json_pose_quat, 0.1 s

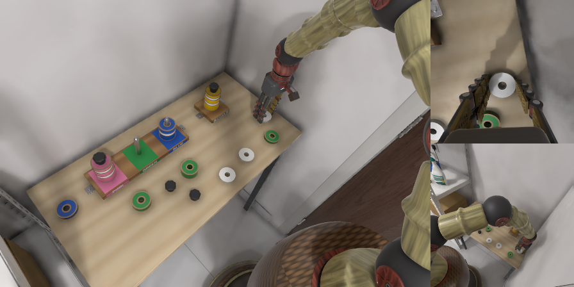R 635 -157 22, -1 0 -100, 19 -98 0, 50. Base. Camera 113 351 793, 48 -30 -82, -37 -92 12
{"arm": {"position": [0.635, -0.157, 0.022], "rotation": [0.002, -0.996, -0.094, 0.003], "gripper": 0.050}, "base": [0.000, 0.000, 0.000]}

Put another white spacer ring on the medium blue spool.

{"arm": {"position": [0.635, -0.155, 0.026], "gripper": 0.039}}
